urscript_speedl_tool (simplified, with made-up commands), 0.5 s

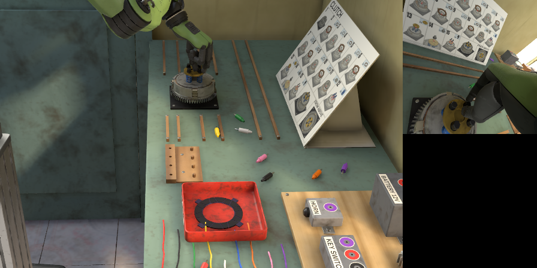R 16 707 1501, 4 100 -4, 87 -6 -49, 2, tips 16 34 124, 16 60 125, 6 43 71, -10 40 63. Base. Camera 814, 2 53 85, 100 -3 0

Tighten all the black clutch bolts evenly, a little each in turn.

speedl(in_tool([-0.003, -0.003, 0.001, -0.11, 0.43, 1.27]), a=5)
rq_move(255)
set_thumb([-0.001, 0.018, -0.004])
set_index([0.004, -0.017, -0.006])
set_middle([0.000, 0.002, -0.007])
set_ring([0.000, 0.000, -0.006])
set_base([0.000, 0.000, 0.000])
